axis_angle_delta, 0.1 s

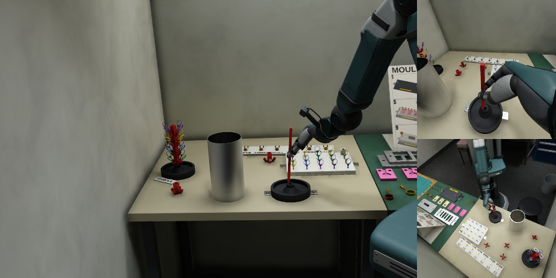R 573 -25 130, 50 46 -73, 64 -77 -4, 0, tips 16 38 124, 16 57 125, 7 44 66. Base. Camera -373 868 653, 79 -51 -34, -57 -82 -8

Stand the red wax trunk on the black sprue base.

position: -0.1 0.0 -0.1; rotation: -0.68 -0.21 0.71 0.7; thumb: 0.0 0.5 -0.2; index: 0.1 -0.5 -0.2; middle: 0.0 0.0 0.0
base: 0.0 0.0 0.0
